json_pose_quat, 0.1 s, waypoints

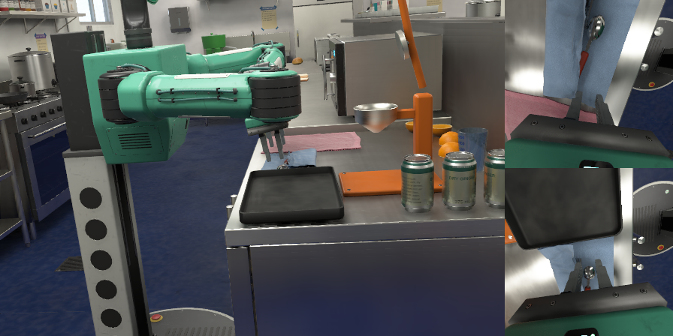R 408 -49 55, 15 0 -99, -99 1 -15, 25. L 408 121 56, 15 -1 -99, -99 2 -15, 26. Base. Camera 490 -1461 408, -10 96 -26, 99 8 -8
{"right": {"position": [0.408, -0.049, 0.055], "rotation": [0.057, -0.701, 0.709, -0.053], "gripper": 0.025}, "left": {"position": [0.408, 0.121, 0.056], "rotation": [0.048, -0.698, 0.712, -0.057], "gripper": 0.026}, "base": [0.000, 0.000, 0.000]}

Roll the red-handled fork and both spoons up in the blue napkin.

{"right": {"position": [0.359, -0.048, 0.047], "rotation": [0.004, -0.703, 0.711, -0.002]}, "left": {"position": [0.359, 0.122, 0.049], "rotation": [-0.001, -0.700, 0.714, -0.004], "gripper": 0.025}, "base": [-0.001, -0.001, 0.000]}
